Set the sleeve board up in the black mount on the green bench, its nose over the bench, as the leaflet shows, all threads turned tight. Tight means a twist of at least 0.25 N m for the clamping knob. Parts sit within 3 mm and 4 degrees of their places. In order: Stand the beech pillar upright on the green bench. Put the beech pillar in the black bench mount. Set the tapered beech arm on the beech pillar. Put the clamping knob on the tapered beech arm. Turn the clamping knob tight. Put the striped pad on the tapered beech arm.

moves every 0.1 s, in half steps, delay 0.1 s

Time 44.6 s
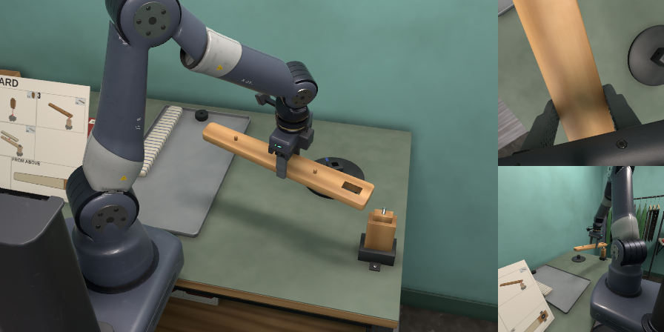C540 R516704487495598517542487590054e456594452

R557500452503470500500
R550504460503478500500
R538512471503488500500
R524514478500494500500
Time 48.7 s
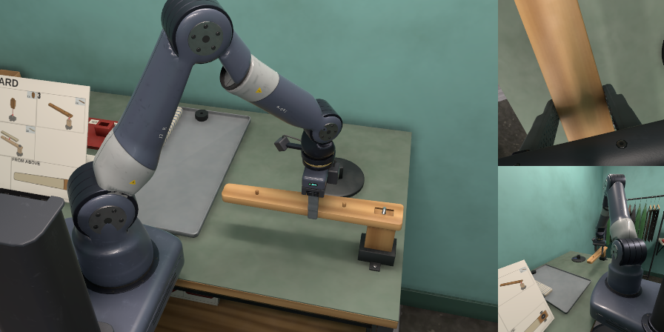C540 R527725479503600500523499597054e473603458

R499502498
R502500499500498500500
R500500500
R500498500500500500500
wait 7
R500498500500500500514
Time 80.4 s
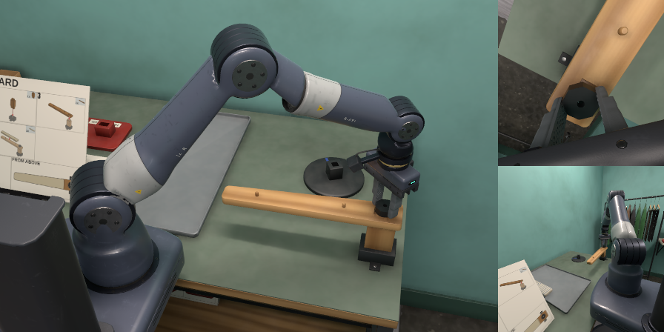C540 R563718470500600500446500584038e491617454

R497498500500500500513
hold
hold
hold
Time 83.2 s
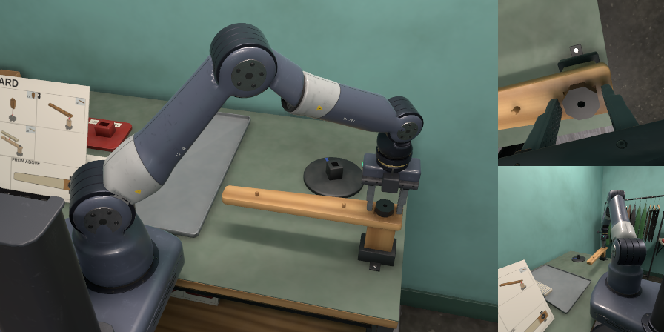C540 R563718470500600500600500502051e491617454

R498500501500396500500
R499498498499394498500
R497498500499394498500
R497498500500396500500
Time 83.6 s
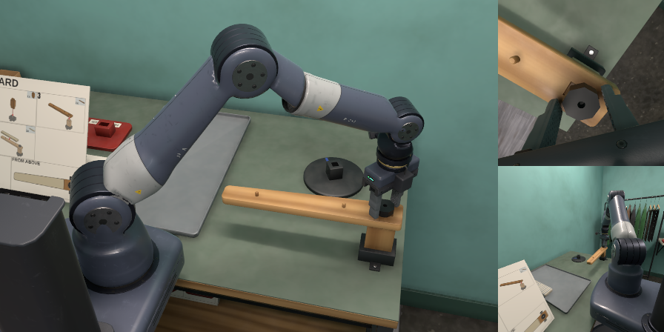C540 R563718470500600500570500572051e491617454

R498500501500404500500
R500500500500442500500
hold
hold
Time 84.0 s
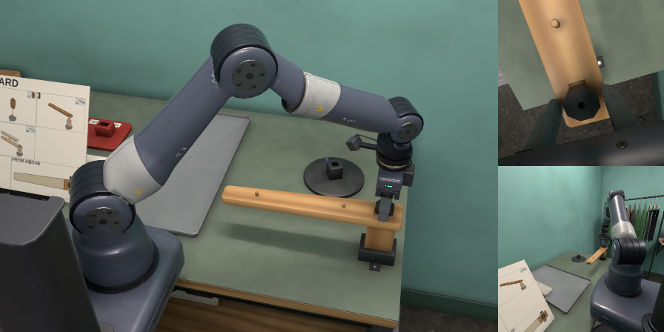C540 R563718470500600500522500598051e491617454

R497498500500500500460
R497498500500500500460
R498498501500500500460
R500498500500500500460
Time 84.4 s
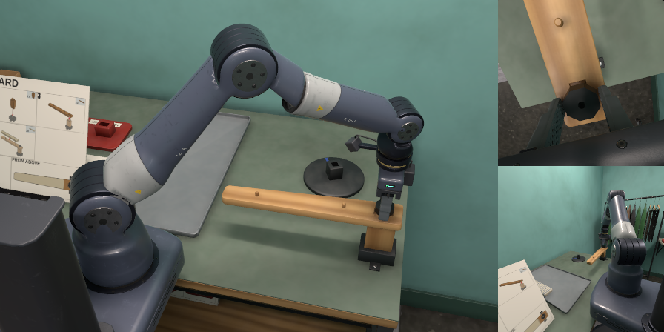C540 R563718470500600500522500598039e491617454

R499498498
R499498498500528500500
R499498498500570500500
R499498498500596500500
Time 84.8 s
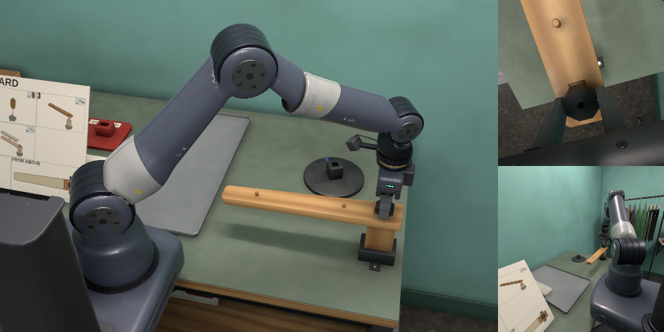C540 R563718470500600500536500593038e491617454

R499498498502604499500
R499498498502606499500
R499498498502608499500
R499498498502608499500
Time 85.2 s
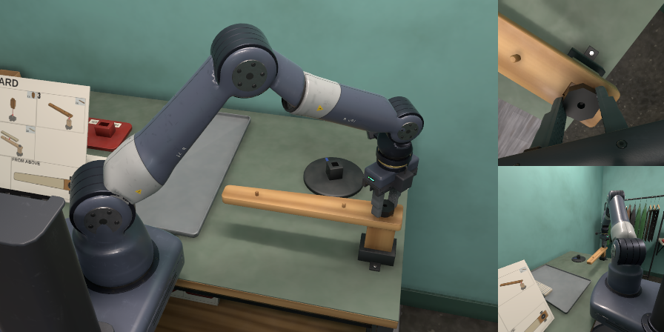C540 R563718470500600500591500542038e491617454

R499498498502604499500
R499498498502604499500
R499498498502606499500
R499498498502604499500
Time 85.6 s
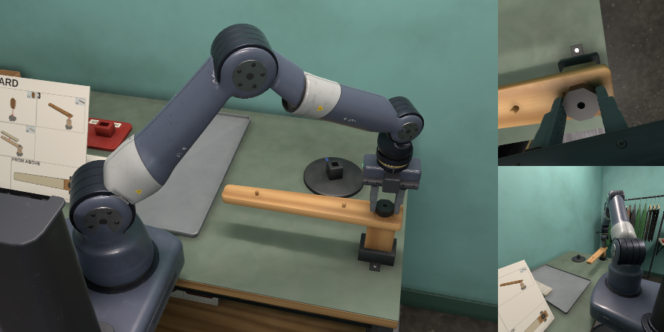C540 R563718470500600500594500466038e491617454

R499498498502604499500
R499498498502606499500
R499498498502606499500
R499498498502606499500
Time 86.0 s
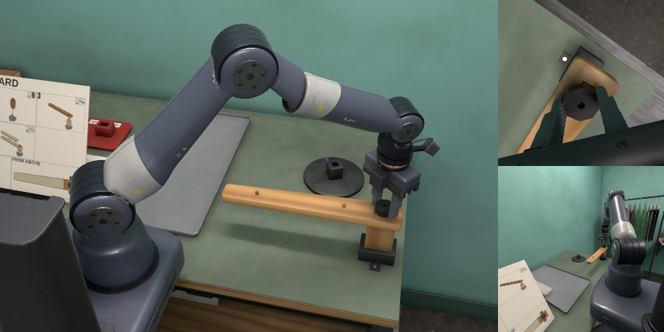C540 R563718470500600500542500409038e491618454

R499498498502606499500
R499498498502604499500
R499498498502606499500
R499498498502604499500
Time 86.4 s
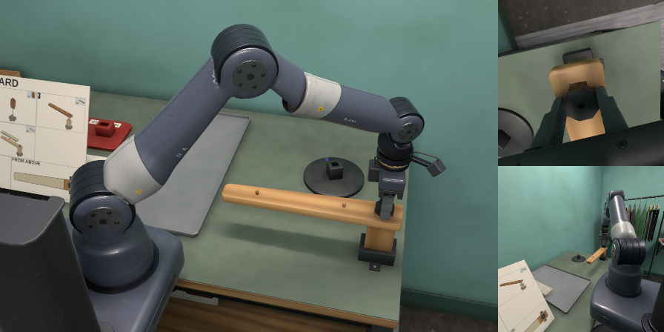C540 R563718470500600500466500406038e491618454

R499498498502604499500
R499498498502606499500
R497498500502606499500
R497498500502606499500
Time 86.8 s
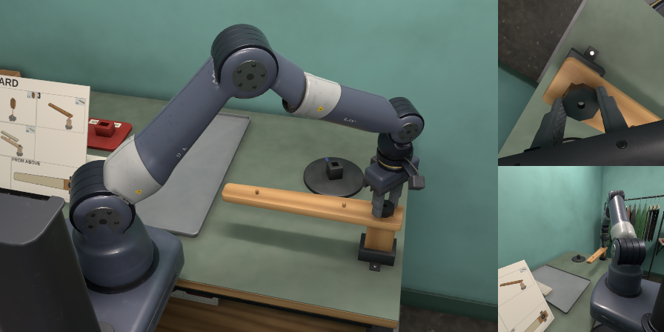C540 R563718470500600500410500457038e491617454

R499500498502604499500
R499500498502604499500
R499500498502606499500
R499500498502606499500
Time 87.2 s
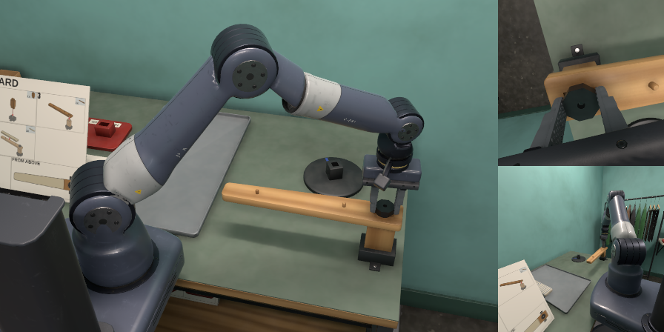C540 R563718470500600500406500534038e491617454

R499500498502604499500
R499500498502578499500
R499498498502538499500
hold
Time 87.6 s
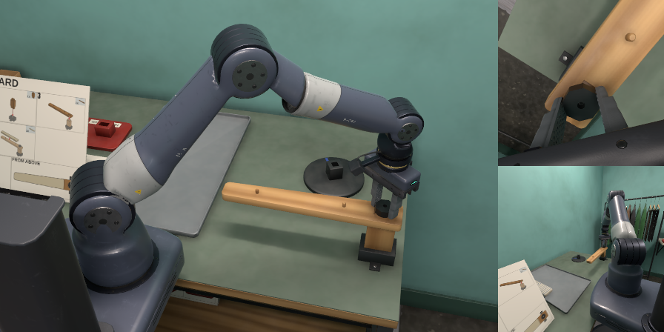C540 R563718470500600500444500583038e491617454

hold
R499498498499500498513
hold
hold
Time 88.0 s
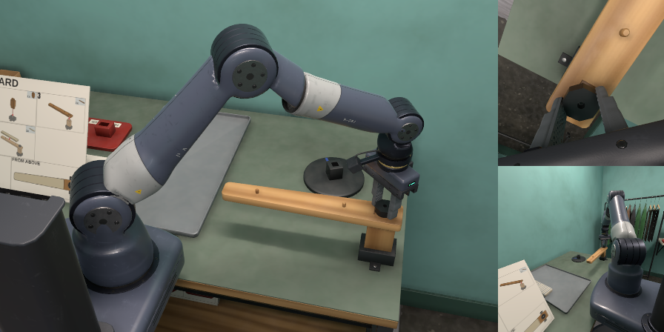C540 R563718470500600500446500584043e491617454

R498500501502498499500
R498500501502488499500
R500498500500452500500
R499498498500416500500
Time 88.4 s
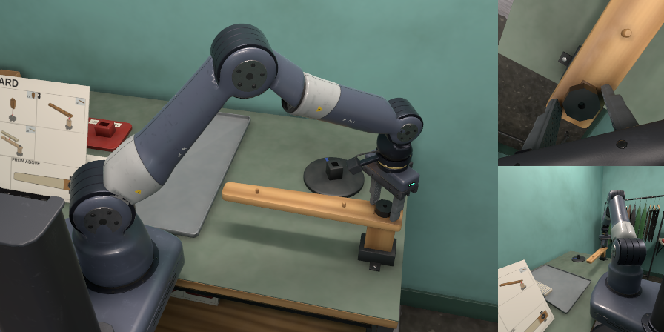C540 R563718470500600500440500580051e491617454

R497498500500398500500
R498498501499396498500
R498498501499392498500
R498498501500394500500
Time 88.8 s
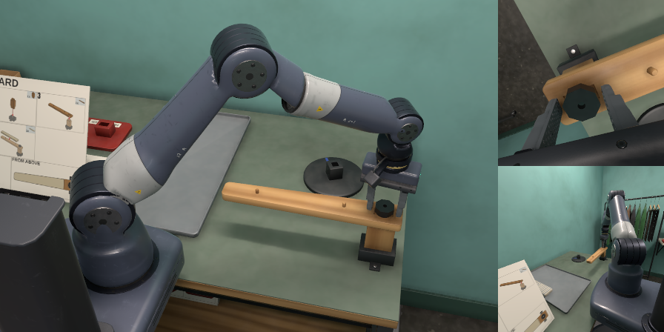C540 R563718470501600500401501517051e491617454

R499498498500394500500
R499500498500396500500
R497500500499396498500
R498498501499396498500
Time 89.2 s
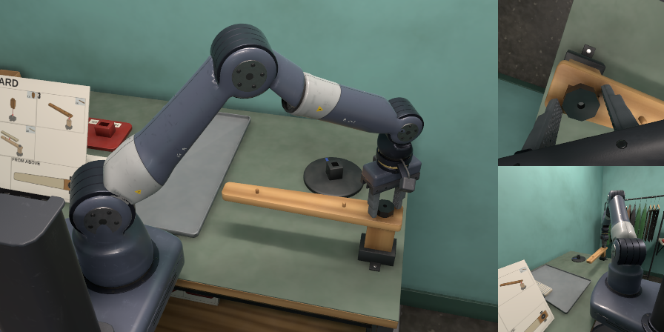C540 R563718470500600501418500442051e491617454

R498498501498394501500
R499498498498394501500
R499498498500394500500
R497498500500394500500
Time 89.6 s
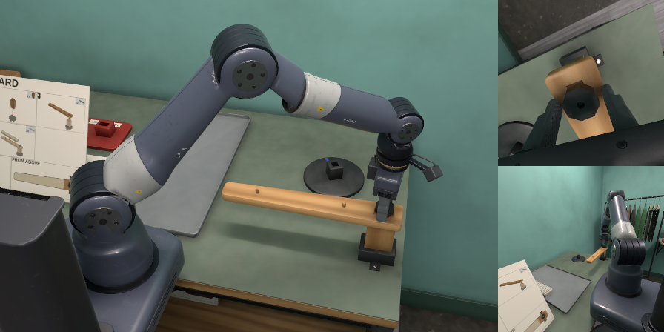C540 R563718470500600500482500402051e491617454

R498498501499394498500
R498498501499396498500
R500498500500394500500
R499500498500394500500
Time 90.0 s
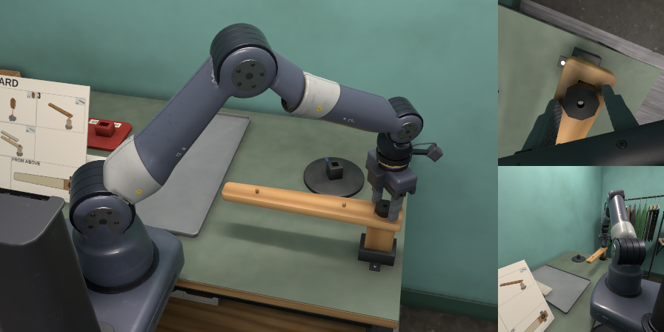C540 R563718470500600500557500418051e491617454

R499500498500394500500
R497498500499404498500
R498498501499442498500
R498498501500480500500
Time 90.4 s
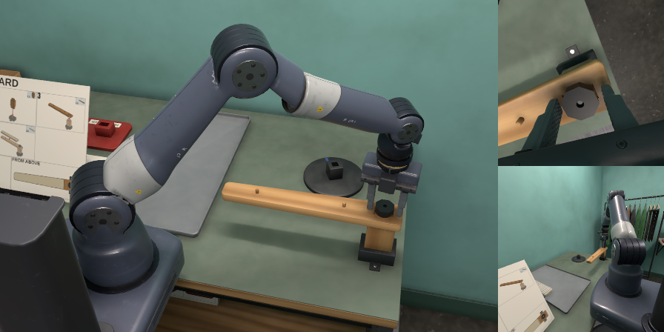C540 R563718470501600500597499476051e491617454

hold
hold
R499498498500502500460
R499498498500502500460
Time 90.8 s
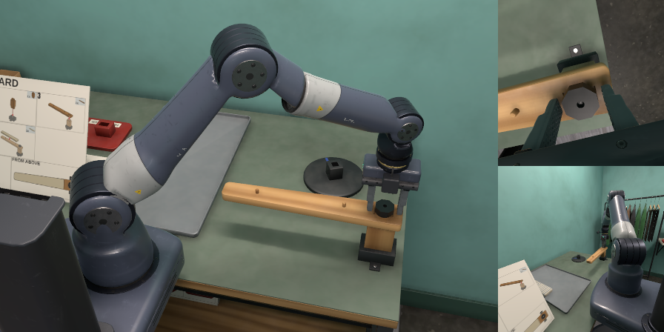C540 R563718470500600500598500480050e491617454

R497498500500500500460
R500500500500500500461
R500500500499510498500
R500500500499546498500
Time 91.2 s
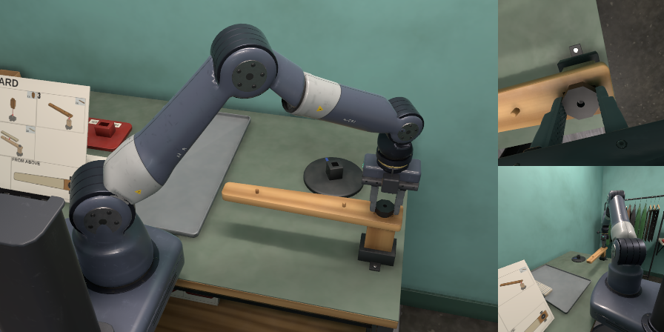C540 R563718470500600500598500479038e491617454

R500500500500582500500
R500500500500600500500
R500500500500602500500
R500500500500604500500
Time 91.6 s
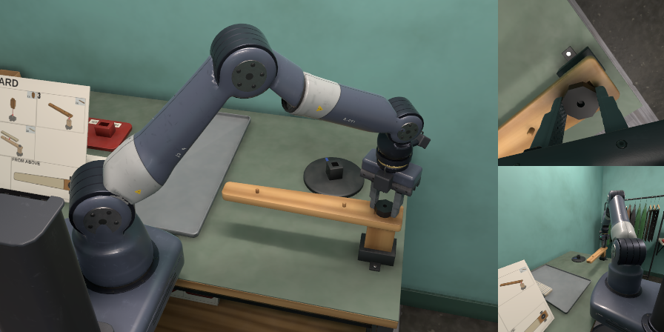C540 R563718470500600500569500428038e491617454

R500500500500602500500
R499500498500604500500
R500500497500604500500
R500500497500602500500
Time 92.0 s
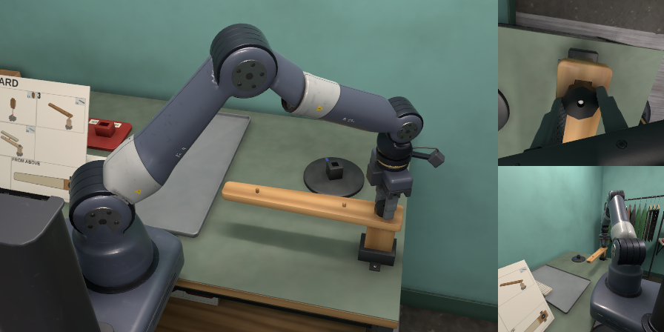C540 R563718470500600500501500400038e491617454

R500500497500604500500
R500500497500602500500
R500500497500602500500
R500500497502602499500
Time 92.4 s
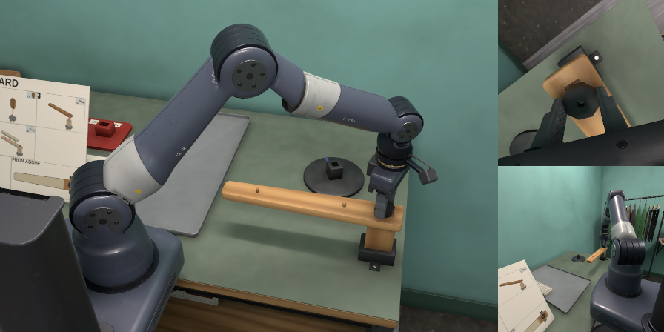C540 R563718470500600500432499427038e491618454

R499500496502600499500
R499500496502586499500
R499500496502570499500
R499500496500554497500
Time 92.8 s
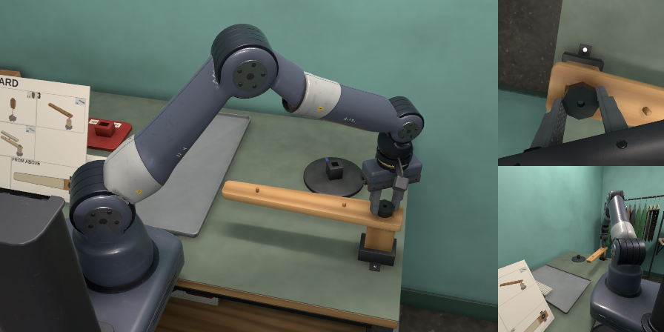C540 R563718470499600500400499491038e491618454

R499500496500542497500
R498500497500530497500
R498500497500522497500
R498500497499514498500
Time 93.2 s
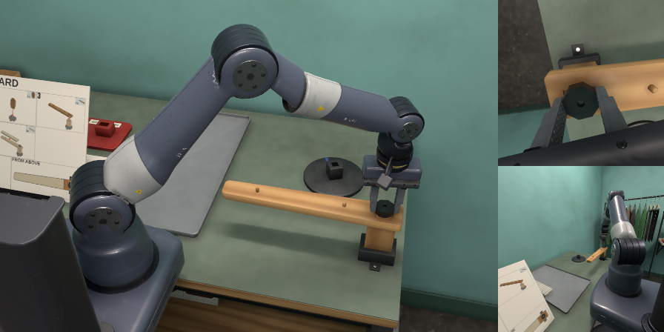C540 R563718470499600500401500513038e491618454

hold
hold
R499500496500502500518
hold
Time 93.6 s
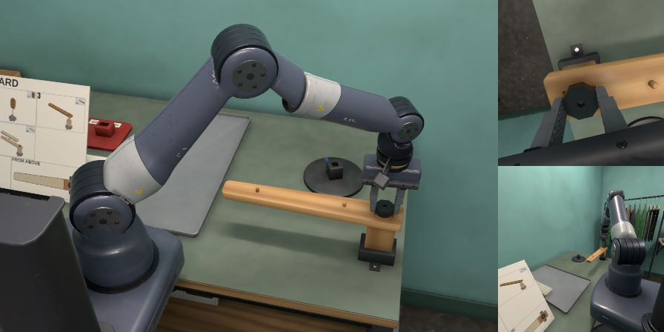C540 R563718470500600500401500516038e491618454

hold
R497498500
R497494500
R497476500
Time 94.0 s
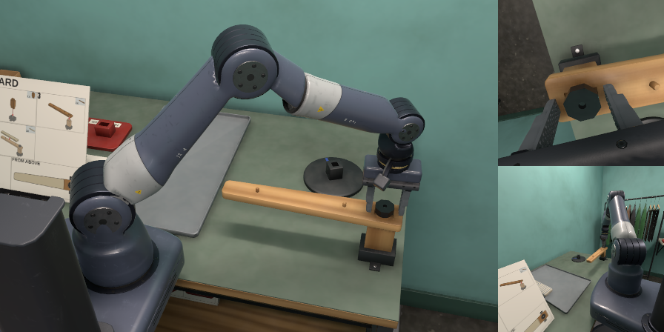C540 R563718469500600500401500517056e491617454

R496460501
R490460507
R480470514500496500500
R462478529500490500500
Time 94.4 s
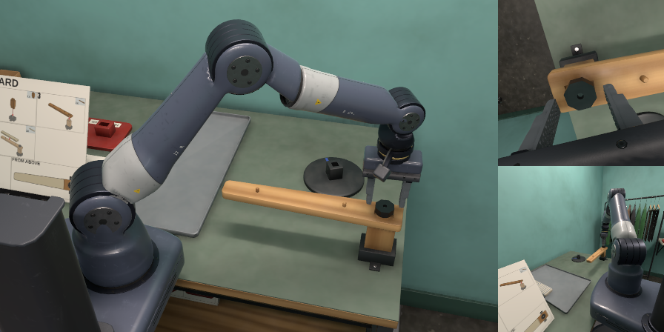C540 R562711470500600500401500516056e487614454

R444486545500480500500
R424494562500462500500
R412500570500448500500
R406504574500440500500
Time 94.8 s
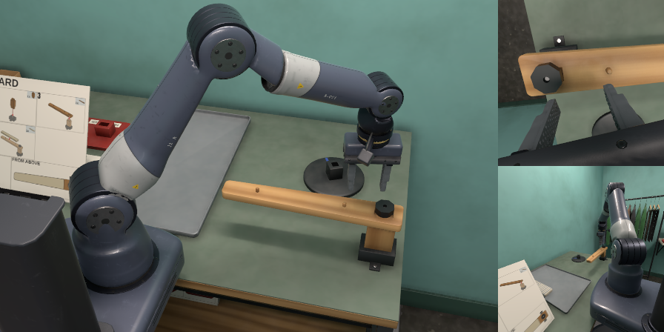C540 R549709481500600500400500495056e478607458

R406508574500438500500
R404512575500436500500
R404514575501436502500
R405516577501436502500
